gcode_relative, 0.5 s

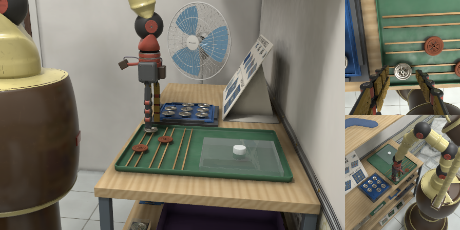R 413 56 51, 0 0 -100, -22 -98 0, 58. Camera 394 -989 388, 8 95 -30, 100 -8 0

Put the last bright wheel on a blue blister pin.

G91 G1 X-0.1 Y-1.1 Z-15.8
